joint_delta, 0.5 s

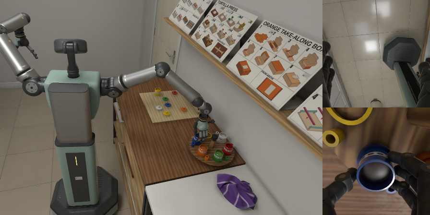R joints 20 129 -128 73 15 52 -117, -157 -801 84, -3 -1 -100, -96 -27 3, 52, tips 0 -36 144, 23 25 147, 0 34 147, -23 23 146. L joints -18 147 21 87 -83 53 -159, 490 412 319, 0 0 -100, 0 -100 0, 126, tips 0 76 145, 23 -74 147, 0 -74 147, -23 -74 147. Torso joints 685. Base. Camera -1219 -258 1104, 79 -19 -58, -15 -98 12

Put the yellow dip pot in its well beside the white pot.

R456546548526485528499516t500492500i500515500m500509500r500517500 L500500500501500500501500 B500500500
